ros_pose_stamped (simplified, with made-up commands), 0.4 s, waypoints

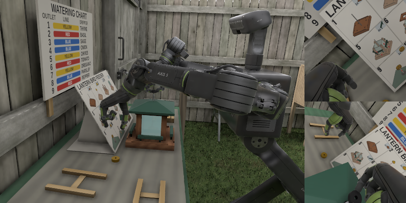R 420 -6 1045, 0 1 -100, 89 45 0, 11, tips 18 28 106, 18 64 108, 6 45 63, -10 42 56, -22 41 51. L 549 210 977, 0 -1 -100, -98 22 0, 27, tips 15 -18 124, 15 -76 125, 6 -43 74, -10 -40 66, -21 -39 60. Base. Camera 415 971 1271, 1 -97 -26, -100 -2 4
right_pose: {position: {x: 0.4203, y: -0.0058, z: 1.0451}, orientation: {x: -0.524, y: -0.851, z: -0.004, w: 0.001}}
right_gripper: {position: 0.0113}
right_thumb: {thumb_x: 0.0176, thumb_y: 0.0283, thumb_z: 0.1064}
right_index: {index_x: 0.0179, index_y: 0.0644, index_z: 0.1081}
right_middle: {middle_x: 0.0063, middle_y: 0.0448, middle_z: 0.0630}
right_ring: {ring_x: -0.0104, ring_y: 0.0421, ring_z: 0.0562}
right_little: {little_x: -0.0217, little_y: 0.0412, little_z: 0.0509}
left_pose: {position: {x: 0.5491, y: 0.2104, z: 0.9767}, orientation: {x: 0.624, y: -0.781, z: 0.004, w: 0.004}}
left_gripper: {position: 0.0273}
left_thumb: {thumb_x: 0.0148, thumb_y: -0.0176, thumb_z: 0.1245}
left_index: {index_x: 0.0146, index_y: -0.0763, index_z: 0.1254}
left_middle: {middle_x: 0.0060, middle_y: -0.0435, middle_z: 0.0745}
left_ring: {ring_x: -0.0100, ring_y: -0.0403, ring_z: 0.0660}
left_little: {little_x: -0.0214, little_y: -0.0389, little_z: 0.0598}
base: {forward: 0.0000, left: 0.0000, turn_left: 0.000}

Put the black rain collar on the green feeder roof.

right_pose: {position: {x: 0.4214, y: -0.0076, z: 1.0451}, orientation: {x: -0.524, y: -0.851, z: -0.004, w: 0.002}}
right_gripper: {position: 0.0000}
right_thumb: {thumb_x: 0.0171, thumb_y: 0.0302, thumb_z: 0.1049}
right_index: {index_x: 0.0186, index_y: 0.0594, index_z: 0.1060}
right_middle: {middle_x: 0.0064, middle_y: 0.0448, middle_z: 0.0630}
right_ring: {ring_x: -0.0104, ring_y: 0.0420, ring_z: 0.0565}
right_little: {little_x: -0.0210, little_y: 0.0405, little_z: 0.0512}
left_pose: {position: {x: 0.5494, y: 0.2103, z: 0.9766}, orientation: {x: 0.624, y: -0.781, z: 0.004, w: 0.004}}
left_gripper: {position: 0.0271}
left_thumb: {thumb_x: 0.0147, thumb_y: -0.0175, thumb_z: 0.1245}
left_index: {index_x: 0.0144, index_y: -0.0761, index_z: 0.1254}
left_middle: {middle_x: 0.0059, middle_y: -0.0435, middle_z: 0.0746}
left_ring: {ring_x: -0.0098, ring_y: -0.0404, ring_z: 0.0664}
left_little: {little_x: -0.0211, little_y: -0.0392, little_z: 0.0602}
base: {forward: 0.0000, left: 0.0001, turn_left: 0.000}
